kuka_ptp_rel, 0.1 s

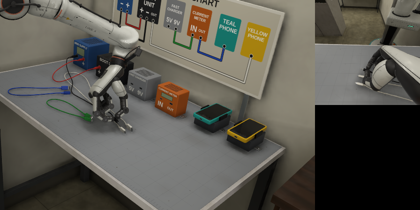R joints -4 56 59 -60 113 159, 693 -98 36, 23 -46 -86, -97 -8 -22, 0, tips 24 54 154, 26 80 156, 9 63 92, -14 60 82, -31 59 74. Torso joints 460. Base. Camera 245 -1148 674, 45 78 -44, 89 -44 14

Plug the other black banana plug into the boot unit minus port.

PTP_REL {A1 -0.69, A2 -2.15, A3 2.09, A4 0.27, A5 -2.11, A6 -1.67}
GRIP(0.5)
